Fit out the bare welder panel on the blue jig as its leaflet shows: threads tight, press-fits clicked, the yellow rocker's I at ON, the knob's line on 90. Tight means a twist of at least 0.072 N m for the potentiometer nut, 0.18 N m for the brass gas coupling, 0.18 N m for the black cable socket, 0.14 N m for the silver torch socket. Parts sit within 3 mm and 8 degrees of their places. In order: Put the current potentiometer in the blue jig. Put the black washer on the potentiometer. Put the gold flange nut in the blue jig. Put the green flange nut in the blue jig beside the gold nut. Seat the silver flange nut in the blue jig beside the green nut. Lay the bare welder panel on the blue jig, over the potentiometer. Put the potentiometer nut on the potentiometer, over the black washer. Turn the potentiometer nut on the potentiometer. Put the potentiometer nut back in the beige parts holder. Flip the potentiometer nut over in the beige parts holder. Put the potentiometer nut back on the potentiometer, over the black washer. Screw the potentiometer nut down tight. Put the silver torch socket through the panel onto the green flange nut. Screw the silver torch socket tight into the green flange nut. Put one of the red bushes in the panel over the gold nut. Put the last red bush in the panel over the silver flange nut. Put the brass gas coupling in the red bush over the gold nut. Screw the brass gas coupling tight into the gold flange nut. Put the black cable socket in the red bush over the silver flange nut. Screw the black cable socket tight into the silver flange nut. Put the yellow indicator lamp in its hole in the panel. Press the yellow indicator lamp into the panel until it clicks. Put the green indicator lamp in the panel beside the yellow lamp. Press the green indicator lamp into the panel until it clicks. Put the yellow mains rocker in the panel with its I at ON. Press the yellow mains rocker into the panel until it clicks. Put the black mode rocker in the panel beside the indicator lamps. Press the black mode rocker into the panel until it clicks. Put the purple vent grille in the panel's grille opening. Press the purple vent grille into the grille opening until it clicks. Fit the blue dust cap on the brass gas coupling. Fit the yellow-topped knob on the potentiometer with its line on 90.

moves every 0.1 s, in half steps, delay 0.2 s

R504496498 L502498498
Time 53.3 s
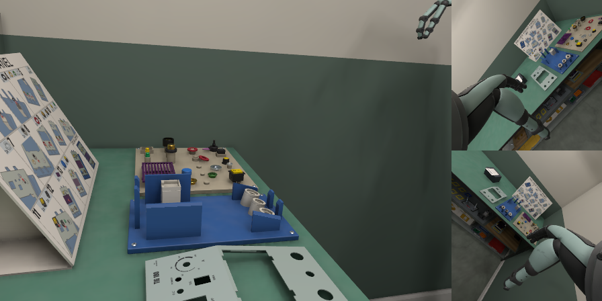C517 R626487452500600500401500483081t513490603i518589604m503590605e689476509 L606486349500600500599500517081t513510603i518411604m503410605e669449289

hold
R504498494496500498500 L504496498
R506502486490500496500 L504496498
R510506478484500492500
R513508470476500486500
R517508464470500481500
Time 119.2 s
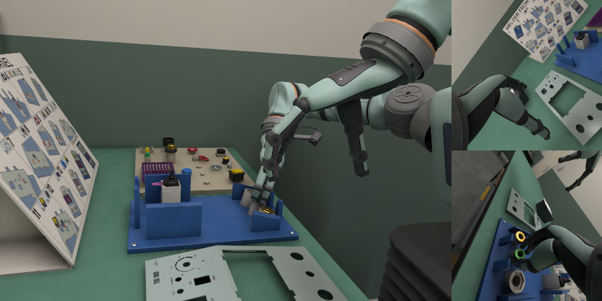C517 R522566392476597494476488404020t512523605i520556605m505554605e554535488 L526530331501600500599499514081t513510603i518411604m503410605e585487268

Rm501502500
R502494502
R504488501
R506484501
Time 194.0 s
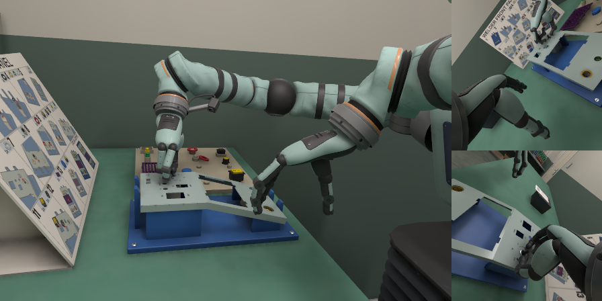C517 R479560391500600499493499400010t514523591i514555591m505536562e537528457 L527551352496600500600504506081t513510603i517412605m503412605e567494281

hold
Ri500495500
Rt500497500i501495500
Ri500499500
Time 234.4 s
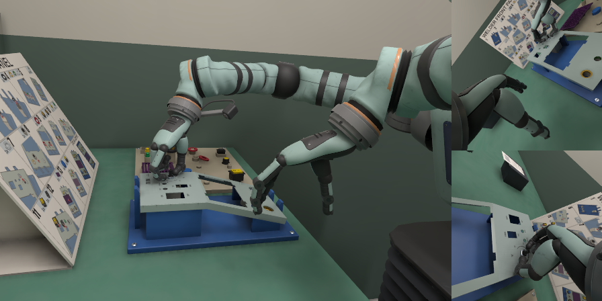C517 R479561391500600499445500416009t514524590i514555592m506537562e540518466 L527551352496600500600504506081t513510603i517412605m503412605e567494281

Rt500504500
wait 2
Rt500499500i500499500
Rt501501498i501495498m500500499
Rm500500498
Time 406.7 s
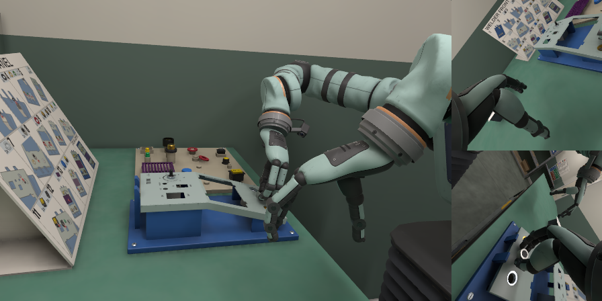C517 R523565393472596495518500402021t514523604i522556605m506558605e554517487 L529549333500600500600500498081t513510603i517412605m503412605e582498263

R502496498528400507500e453498430
R502496498528402507500i499501501
R502494498526408507500t499499501
R502496498517442505500
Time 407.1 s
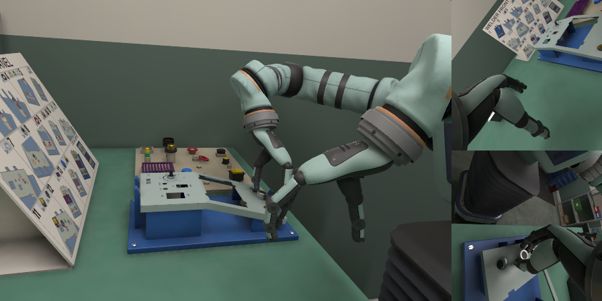C517 R523565393473596493580519442022t513523604i521557605m505557605e545518475 L529549333500600500600500498081t513510603i517412605m503412605e582498263

hold
hold
Rm501500500
Rt500504500i500496500m501498500
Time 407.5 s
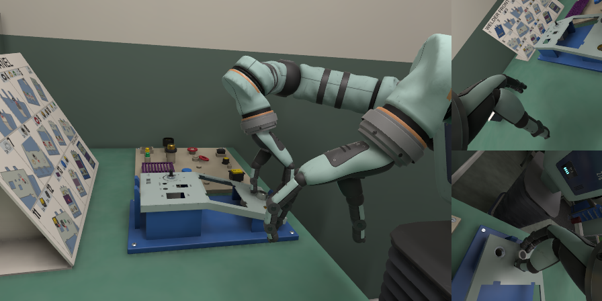C517 R523564392473596493594525475023t513522605i520557606m505557605e540517465 L529549333500600500600500498081t513510603i517412605m503412605e582498263

Rt500506500i500494500m500495500
R502496502500498500500i500493499
R502496502t500501499i500493499m500495500
Rt500500499i500494500m501500500
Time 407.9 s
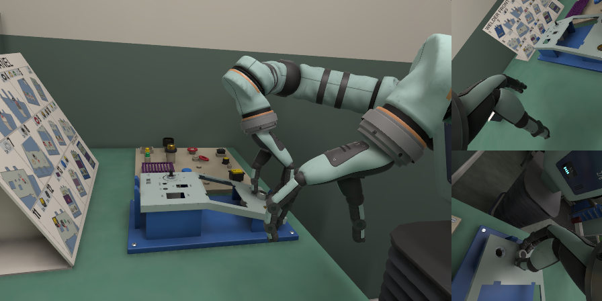C517 R523564392473596494594525475017t513524605i520553606m505554605e540517465 L529549333500600500600500498081t513510603i517412605m503412605e582498263

Rt501507498i499498499m500498499
Rt501515497i498497499m500496498
Rt502519495i498496498m499493497
R502498500498508500500t501514496m499494498
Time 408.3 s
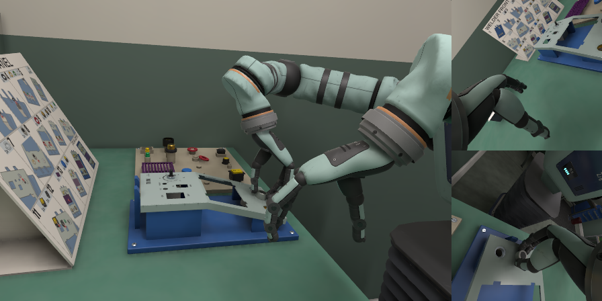C517 R523564392473596493594525475015t512524605i521550606m506553605e540517465 L529549333500600500600500498081t513510603i517412605m503412605e582498263

R504498499487546498500
R504498501476584495500t501514496i499494498
R502498502470600494500t502516495i499493497m500493497e539510572
R502498502468604494500t502517494
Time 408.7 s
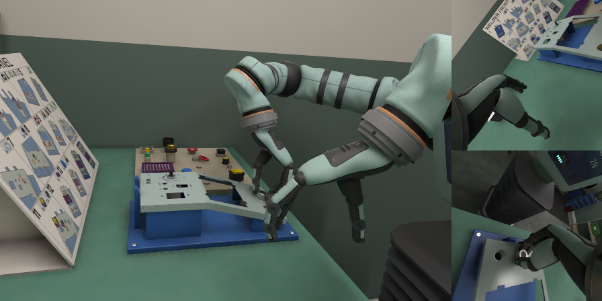C517 R523564392472596494589523460014t513526605i520551606m505553605e541517468 L529550333500600500600500498081t513510603i517412605m503412605e582498263

R502498502468606492500t502518494i499493497m500492496
R502498502470606492500
R502498502470600494500
R504498499471596496500
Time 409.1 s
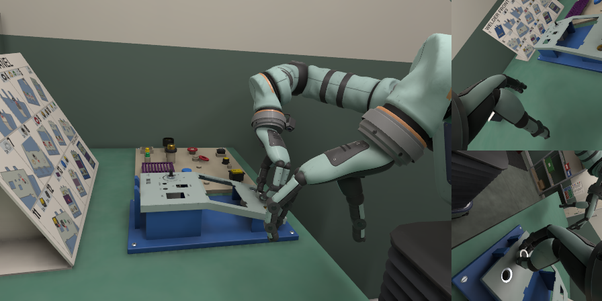C517 R523565393473596495533504406013t512527604i520551605m505554605e551518484 L529549333500600500600500498081t513510603i517412605m503412605e582498263

R504498499472598493500e498530502
R502498500470602494500
R502496500469606496500t504515495i498492498m500490496
R500496500469608496500
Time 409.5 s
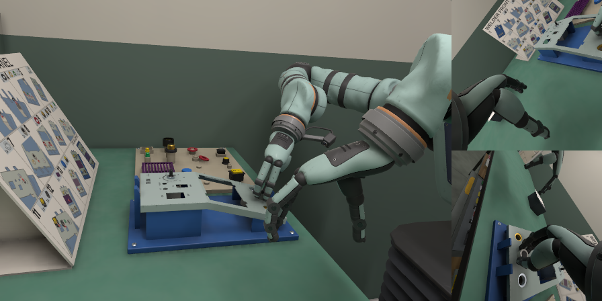C517 R523565392474596495460485410012t511528604i521551605m505554605e555518488 L529549333500600500600500498081t513510603i517412605m503412605e582498263

R500498500470608494500
R502496502473604495500
R502496500482568500500t501515495i498490496
R502496500495526503500
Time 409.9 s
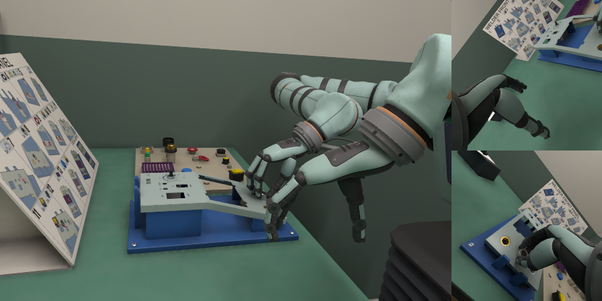C517 R523565392475597493405474483013t514528604i521552606m505554605e545525476 L529549333500600500600500498081t513510603i517412605m503412605e582498263

hold
hold
Rt501513496i498492498m500492497
R503496504504494499500t500506499i499497499m500497499
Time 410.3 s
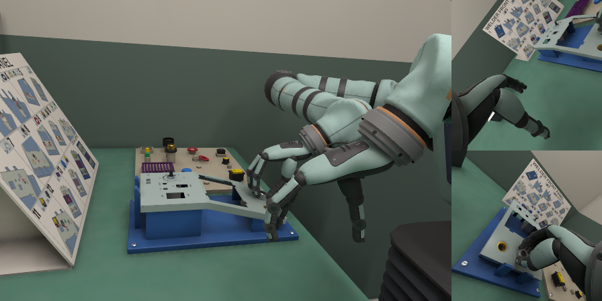C517 R523565392473596493404473504012t513527604i521551605m505554605e540524466 L529549333500600500600500498081t513510603i517412605m503412605e582498263

R503496504509476502500t500499500i500501500m500501500
R502496502513456503500t500499500
R503498504519432504500t500499500i500502500m500502500
R502498502524412505500t500498500i500502500m500502500
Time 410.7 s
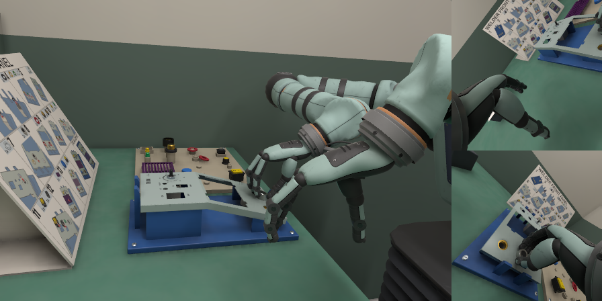C517 R523565392473596494404473491015t513526605i521552605m505555605e541525469 L529549333500600501600500498081t513510603i517412605m503412605e582498263

R502496502526402507500t500497500i500503500m500504500e556480576
R502496502528400507500
R502496502528400507500m500502500
R500496502526400507500t500498500i500501500m500499500
